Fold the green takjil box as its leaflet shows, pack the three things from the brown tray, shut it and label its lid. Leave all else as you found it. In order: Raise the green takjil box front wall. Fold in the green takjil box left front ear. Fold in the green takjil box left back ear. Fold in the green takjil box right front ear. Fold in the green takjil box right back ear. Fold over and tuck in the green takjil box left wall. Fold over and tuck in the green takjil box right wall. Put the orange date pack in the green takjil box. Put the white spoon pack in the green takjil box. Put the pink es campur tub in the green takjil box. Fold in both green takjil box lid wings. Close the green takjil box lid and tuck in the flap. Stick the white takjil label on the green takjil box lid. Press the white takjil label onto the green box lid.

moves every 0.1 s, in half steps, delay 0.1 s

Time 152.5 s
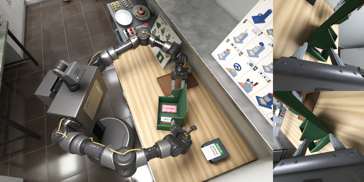C557 R545753347508562578587534464072e470698282 L552753407488562422407466487073e496697487

R516480525525460440500 L511482473461538445500
R509488515515478462500 L506486484476522467500
L501494493490508487500
hold
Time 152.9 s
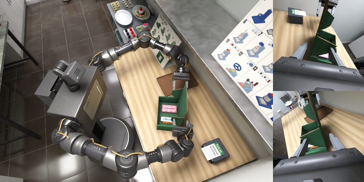C557 R547750351509549586598509485072e471704281 L554750404487549414401490509073e497702488

R500498500
hold
R505496506502498499478 L502498490500502500477
R510492517505494497500 L506492475496504500500
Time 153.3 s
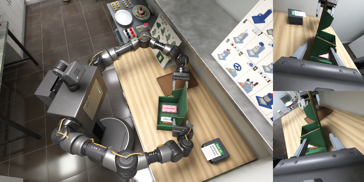C557 R547750351509549587598509485072e471704282 L554750403487549414401491510073e497702487

R513490527505494497460 L508490465495506498460
R511492528502498499461 L504492467496504500460
R507494525500500500460 L502494472498500501460
R507496519500500500463 L502496481500498500467
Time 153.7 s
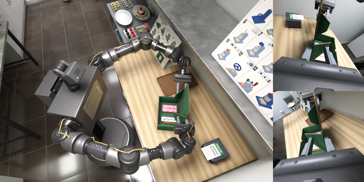C557 R550748355507547588599509488023e473705287 L555749397485547413401491513026e499703483

R506498513 L503496488
R507500506 L506498493
R508500503 L506500493
R508500503 L506500493
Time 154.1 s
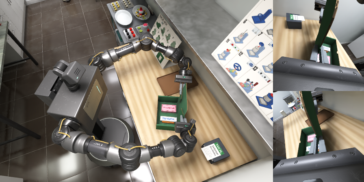C557 R551748356506547588599509489005e474706290 L556748396485547413401491513008e500703481

R503500505500502496500 L500500496498500496500
R492498506499502487500 L490498498499500487500
R479498508499502478500 L479498499497498479500
R471500509496502469500 L469498499496498469500
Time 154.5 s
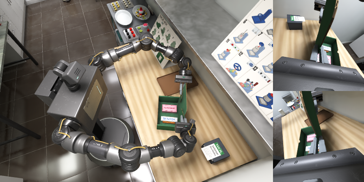C557 R550748357510547588599501489005e473704286 L555749396488547413401499513008e499703484

R462502509497502460500 L461500501495500460500
R458506509496502453500 L456504501494500454500
R454510510495502452500 L453508500492500451500
R454514510496500449500 L453514500491500449500e462510560
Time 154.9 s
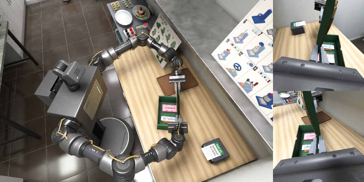C557 R542750358524546586595471489006e466700273 L547750397503546411405529512008e492703497

R456520510496500449500 L453518500491500449538
R458522509496500449500 L456522501492500451500
R464524508496502453500 L462522500493500452500
R469526505496500458500 L470524503494500459500
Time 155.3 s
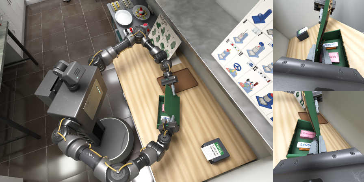C557 R534753359539538584579440490005e461701264 L539754398517538409421560510034e485707506

R479522503497500470500 L480526509495500469500
R489514501499500485500 L491532518
L501526530
R499502498 L510516544
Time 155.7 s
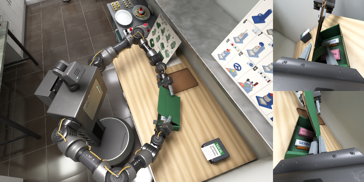C557 R531756360544533583570429491005e460704262 L536759401522533408430571509046e482712510

L512506554
L512500558
L507474548506500508536
L499438527518500520500e488438508
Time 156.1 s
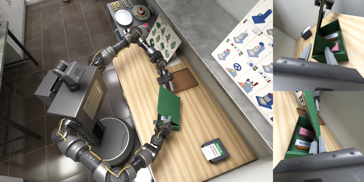C557 R531756360544533584570429491005e460704262 L538759412521535409428569509046e477711515

L493406510529500533500
L490398502537498540500
L487400491540496543500
L486408469543492544500
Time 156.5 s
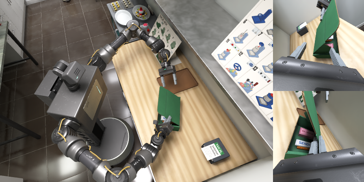C557 R531756360544533583570429491005e460704262 L537740413511558419414546521082e479692510

L483434440547490544500
L483468413549488543500
L483494398550486541500e557408330
L483508393548484537500
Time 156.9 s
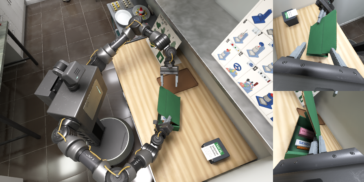C557 R531756360544534583570429491005e460704262 L533731398495582442403510523082e489672484

L483512393545486530500
L481516394541486525500
L483516398530490517500
L486516405517494508500
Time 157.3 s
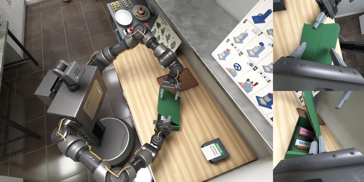C557 R531756360544533584570429491005e460704262 L530734377483592466402487513082e494665448

L486518433
L481520469
L477524498
L474528506
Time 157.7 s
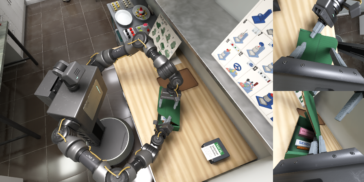C557 R531756360544533584570429492005e460704262 L526738368483593468402486512081e495667441

L474536506
L477544502
L483552501
L494556501
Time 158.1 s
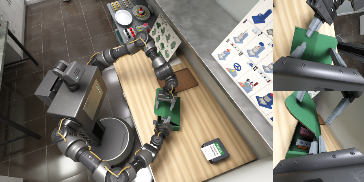C557 R531757359543534584570429492005e460705262 L522746369483593468402486512082e498671445

L509554500
L520552500
L528546498
L531542496
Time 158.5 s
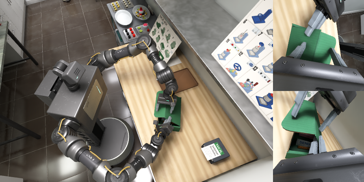C557 R532757359545535583570429492006e460704262 L524754368483593468402486512082e500676444

L532540498
L531536496
R499494503504498500518 L526530499500500500500
L519522498
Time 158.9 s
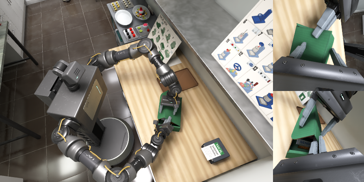C557 R532757359544534583570429492005e460704262 L530759368483593468402486512082e501680440

R499498503503498501531 L511516499
R500506500
R501516493502500499521
R501520484 L504508500
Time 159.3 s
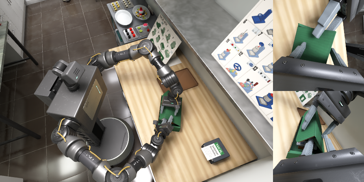C557 R531757359544533584570429492046e460705262 L531760368483593467402487512083e502681439

R499518470
R499510456
R497506446e479494474
R499500441e476492472
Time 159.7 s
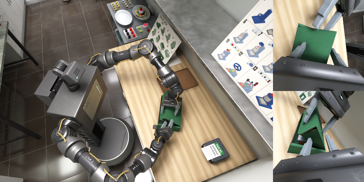C557 R531760351544533584570429491046e456707258 L531761368483593468402487512082e502681439

R499498452
R501500473
hold
hold
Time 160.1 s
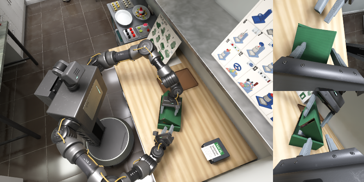C557 R530759345544533584570429491046e453706254 L531761368483593468402487512082e502681439

hold
hold
R522500481511518524478 L506506499499500498493
R543502460524536546500 L509508500500500496500
R557502447535548561500 L506508499500500496500
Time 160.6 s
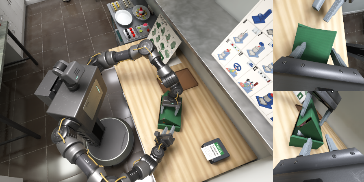C557 R534759341548534581578442478045e453707254 L531761368485593467401488512082e502681439

R558502444541552565500 L503508501499500494500
R560500443547556566500 L498510501498500492500
R560500443552560568500 L496514502497500488500
R560504443558564568500e496520497 L493520503496502482500e503504516
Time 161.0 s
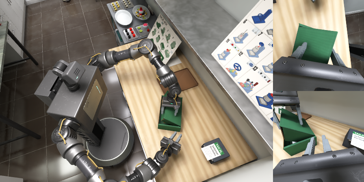C557 R546760330561535571577493436024e451712252 L531762367491594466401494512077e502681442

R559506442564566565500 L491524504496502478500
R557508442568566561500 L491526504495500476500
R557512442571566557500 L493524503495500476500
R557514442573564552500 L493522503495500480500
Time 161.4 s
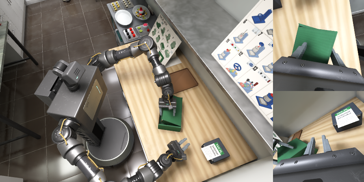C557 R558761318575535555532554422024e451719252 L529767368507593463401512512077e502682448

R555518443573562547500 L495518503498502486513
R552520447572560541500 L495508504502508499500
R549522448572558535500 L494498505507514514524
R543518455568554528500 L489494505507512525500
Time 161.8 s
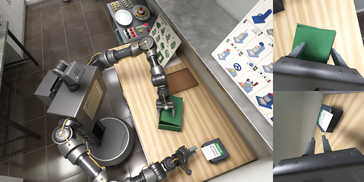C557 R568765307585535540483589457024e452728255 L528768369508593463403515517101e502682449

R534516464559546523500 L485496505508506532500
R517508481537528513500 L479498503506502532500
R505502491515512504500 L482502504506500532500
L486508502506500528500
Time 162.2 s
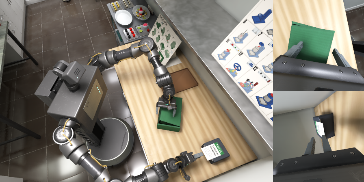C557 R573767302589534530468594489024e453733257 L525767369487594467402494520102e503683445

L492516502507500523500
L494520501503500516500
L496522502502500510500
R501498502 L498518501
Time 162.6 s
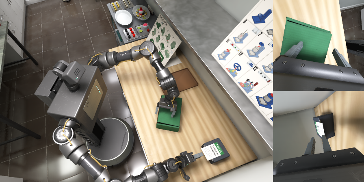C557 R573767302589534530468594489024e453734257 L524770369477592470404482519101e503686441

L498514501
L498510501
hold
L498488501
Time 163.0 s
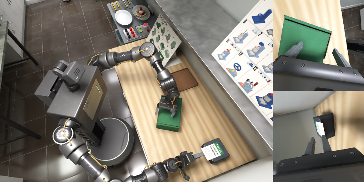C557 R573767302589534530468594489024e453733257 L524772369477593470404482519101e504687441

L503468505499500503460
L514456529494500501460
L526456556489498496460
L534460577484498494460
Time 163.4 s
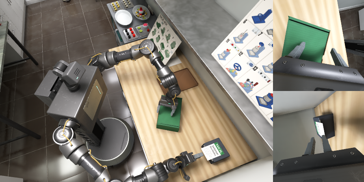C557 R573767302589534530468594489024e453733257 L526764375477592467403483519073e503683447

L538464581482498495460
L540470581482498495467
L540474581483498492500
L538476581483498492500
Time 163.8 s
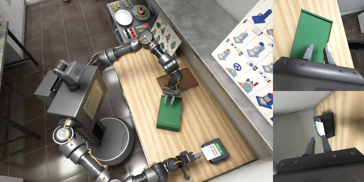C557 R573767302589534530468594489024e453733257 L535758391482588455402490520028e500682466

L537476580483498492500
L534478572484498494500
L527484558486500493500
L514492531
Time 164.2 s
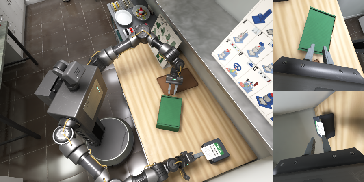C557 R573767302589534530468594489024e453733257 L541754406486583445402497520028e496683480

L507496510497500499500
hold
L499500498
hold
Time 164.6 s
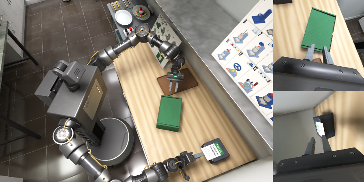C557 R573767302589534530468594489024e453733257 L542753407487582444402497520028e496684481

hold
hold
R500498500 L498500501
L497500504
hold
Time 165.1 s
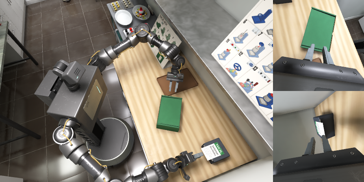C557 R573767302589534530468594489024e453733257 L542753407486582444402497520028e496684481

R498498501
Re501488497
hold
R505508502
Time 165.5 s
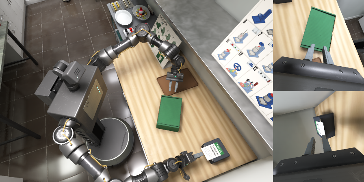C557 R573767302589534530468594489024e453732257 L542754408487582444402497520028e495684481

R516526506
R527538510
R535540513
R537534513
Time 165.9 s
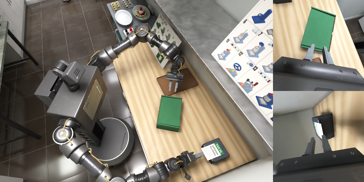C557 R577772303589534530468594489024e457735263 L542753408487582444402497520028e495684481

R535524513
R527514510500500500476
R513500505
R504492500 L499498498
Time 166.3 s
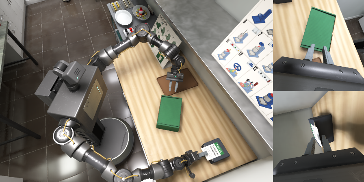C557 R583776306589534531468594489024e461737270 L542753408487582444402497520028e495684481

R500486500
R500488500
R497496499
hold
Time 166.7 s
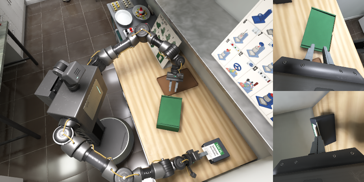C557 R583774306589534530468594489000e462736270 L542753407486582444402497520028e495684481

R497498499
hold
hold
R498490501497500504500
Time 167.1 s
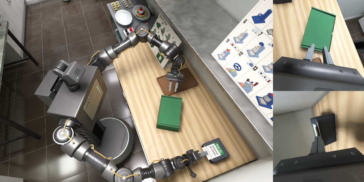C557 R583774306589534530468594489000e462736270 L542753407486582444402497520028e495684481

R500478500497500508500
R505456502496500511500
R513444505495500513500
R527436511496500511500
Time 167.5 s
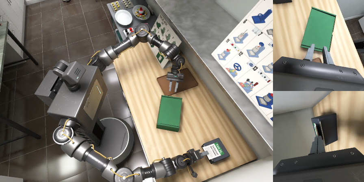C557 R584768306587539530463592487000e464729271 L542753407486582444402497520028e495684481

R534440515497500512500
R519430522499506516500
R493414528498512519500
R464416546499518522500
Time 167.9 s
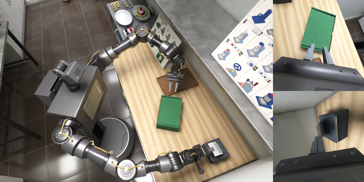C557 R589755309583548527454588487000e469716278 L542754407486582444402497520028e495684481

R446430563498522525500
R436462581499524527500
R432490590498524528500e516454548
R428506596498526529500e521458568
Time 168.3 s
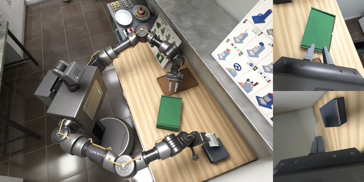C557 R578743322577562515438578495000e471704283 L542753407487582444402497520028e495684481

R426508597498528529500
R426508597498528528500
R424508597497526526500e518462609
R424508597496526524500e508448616
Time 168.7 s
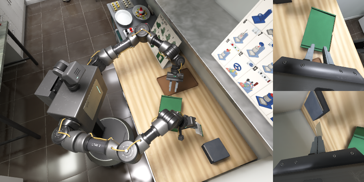C557 R563744342566575500425566507000e476697301 L542753407486582444402497520028e495684481

R424508597497524521500e501440619
R424506597497520517500e492446610
R426504597496512511500e486450597
R436504585498506505500e484456578
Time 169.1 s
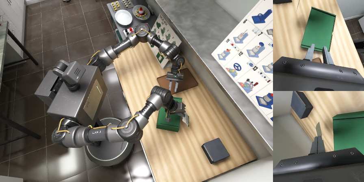C557 R549746361555583490419556517000e475686323 L542753408486582444402497520028e495684481

R449502570e481458559
R469502541
R486502518501500502500
R498502501
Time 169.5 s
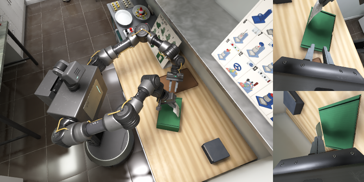C557 R540746373554583488419555518000e472681331 L542753408487582444402497520028e495684481

hold
L500500500
hold
hold
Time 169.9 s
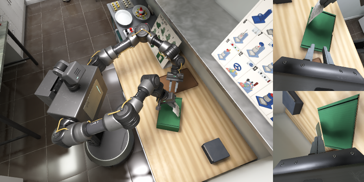C557 R540746373553584488418555518000e472681331 L542753407486582444402497520028e495684481

R501512502e498496505
R500524504e498498510
R497532504e498496510
R495532503e498496505
